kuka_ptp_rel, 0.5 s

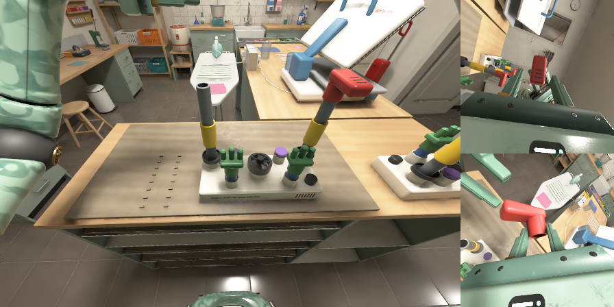R joints 123 20 -62 84 -145 111 137, 578 -49 459, 75 27 -61, 66 -43 61, 36. L joints 87 25 -28 88 -101 72 -120, 571 53 453, 31 -95 -5, 14 -1 99, 55. Torso joints 293. Base. Camera 165 -2 429, 69 -2 -72, -3 -100 0

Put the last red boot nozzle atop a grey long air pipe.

R: PTP_REL {A1 -0.03, A2 -0.08, A3 0.00, A4 -0.05, A5 -0.05, A6 -0.03, A7 0.03}
R: GRIP(30.1)
L: PTP_REL {A1 1.68, A2 -2.16, A3 -1.84, A4 -1.63, A5 -1.75, A6 -1.07, A7 1.74}
